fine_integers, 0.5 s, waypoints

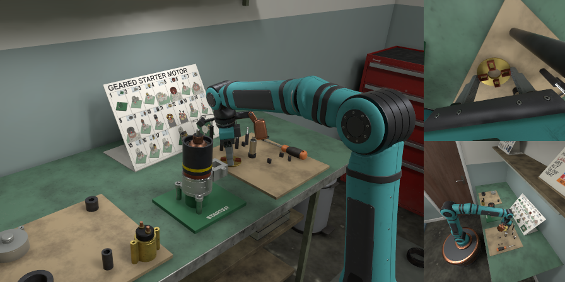R 632 -249 32, -14 -10 -98, 57 -82 0, 69. Base. Camera 8 739 654, 52 -73 -44, -80 -59 4
63202,-24934,3222,29348,9148,-2574,6931,0,0,0

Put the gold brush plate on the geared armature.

62588,-22427,9978,27931,12487,-2476,5742,0,-22,-1
